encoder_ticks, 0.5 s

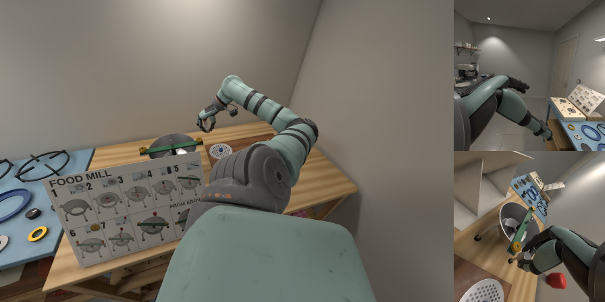R joints -47 60 57 98 125 -86 -25, 190 -630 216, 4 -8 -100, 95 30 1, 13, tips 12 24 104, 18 49 105, 3 50 105. L joints 29 123 18 133 -122 70 -72, 388 249 586, 70 -47 -54, -67 -69 -27, 81, tips 13 10 103, 18 -89 104, 3 -89 105. Torso joints 354. Base. Head -80 43. Camera 20 -83 630, 11 -72 -69, -98 -17 3
1517,2725,2701,3163,3472,1074,1762,13,12,24,104,18,49,105,3,50,105,2374,3444,2252,3562,663,2840,1234,81,13,10,103,18,-89,104,3,-89,105,354,0,0,2048,1137,2540

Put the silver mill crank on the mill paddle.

1639,2832,2568,3247,3335,1175,1872,0,15,43,98,17,37,100,4,43,101,2374,3441,2250,3565,659,2840,1235,81,13,10,103,18,-89,104,3,-89,105,355,0,0,2048,1138,2540
